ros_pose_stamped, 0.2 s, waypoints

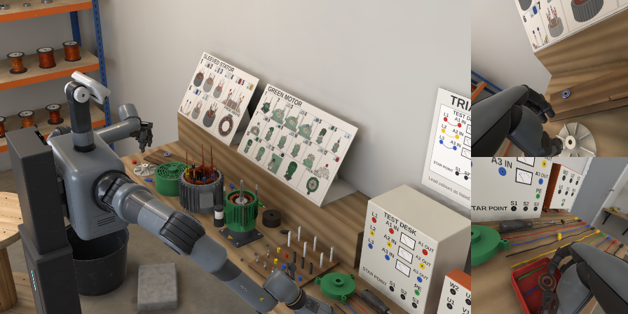R 504 -621 16, 28 18 -94, 58 -81 1, 14, tips 17 25 108, 26 66 110, 6 45 63, -14 43 56. L 453 505 119, 0 0 -100, -70 -72 1, 36, tips 17 -20 123, 26 -73 125, 6 -73 125, -13 -40 67. Base. Camera -402 -1595 1292, 46 74 -48, 85 -53 0
right_pose: {position: {x: 0.5044, y: -0.6205, z: 0.0156}, orientation: {x: -0.938, y: -0.301, z: -0.163, w: 0.045}}
right_gripper: {position: 0.0142}
right_thumb: {thumb_x: 0.0168, thumb_y: 0.0248, thumb_z: 0.1080}
right_index: {index_x: 0.0257, index_y: 0.0661, index_z: 0.1095}
right_middle: {middle_x: 0.0056, middle_y: 0.0449, middle_z: 0.0633}
right_ring: {ring_x: -0.0136, ring_y: 0.0433, ring_z: 0.0559}
left_pose: {position: {x: 0.4525, y: 0.5054, z: 0.1191}, orientation: {x: 0.926, y: -0.377, z: -0.001, w: 0.003}}
left_gripper: {position: 0.0365}
left_thumb: {thumb_x: 0.0169, thumb_y: -0.0203, thumb_z: 0.1235}
left_index: {index_x: 0.0259, index_y: -0.0730, index_z: 0.1246}
left_middle: {middle_x: 0.0056, middle_y: -0.0735, middle_z: 0.1246}
left_ring: {ring_x: -0.0131, ring_y: -0.0404, ring_z: 0.0667}
base: {forward: 0.0000, left: 0.0000, turn_left: 0.000}

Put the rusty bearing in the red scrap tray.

right_pose: {position: {x: 0.5037, y: -0.6179, z: 0.0120}, orientation: {x: -0.932, y: -0.320, z: -0.163, w: 0.055}}
right_gripper: {position: 0.0002}
right_thumb: {thumb_x: 0.0196, thumb_y: 0.0353, thumb_z: 0.1037}
right_index: {index_x: 0.0247, index_y: 0.0535, index_z: 0.1036}
right_middle: {middle_x: 0.0056, middle_y: 0.0444, middle_z: 0.0636}
right_ring: {ring_x: -0.0134, ring_y: 0.0434, ring_z: 0.0560}
left_pose: {position: {x: 0.4525, y: 0.5057, z: 0.1189}, orientation: {x: 0.926, y: -0.377, z: -0.002, w: 0.003}}
left_gripper: {position: 0.0364}
left_thumb: {thumb_x: 0.0172, thumb_y: -0.0199, thumb_z: 0.1235}
left_index: {index_x: 0.0260, index_y: -0.0722, index_z: 0.1245}
left_middle: {middle_x: 0.0056, middle_y: -0.0734, middle_z: 0.1245}
left_ring: {ring_x: -0.0132, ring_y: -0.0405, ring_z: 0.0662}
